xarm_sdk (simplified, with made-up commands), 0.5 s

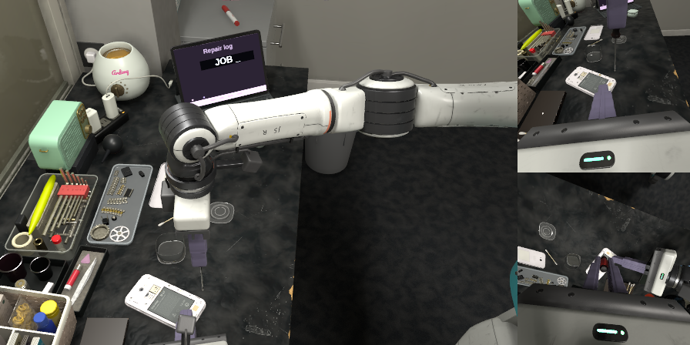R 631 -85 152, 2 1 -100, -17 98 0, 17. L 653 -30 28, 21 -78 -58, -96 -26 0, 0. Camera 481 382 819, 8 -70 -71, -99 -11 0
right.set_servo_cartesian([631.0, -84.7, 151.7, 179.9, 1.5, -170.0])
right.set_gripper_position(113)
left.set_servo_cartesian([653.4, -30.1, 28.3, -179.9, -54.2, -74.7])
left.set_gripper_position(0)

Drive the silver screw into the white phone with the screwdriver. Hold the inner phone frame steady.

right.set_servo_cartesian([634.0, -76.5, 129.2, 179.8, 2.0, -169.3])
right.set_gripper_position(2)
left.set_servo_cartesian([653.4, -31.0, 21.8, -180.0, -54.2, -74.7])
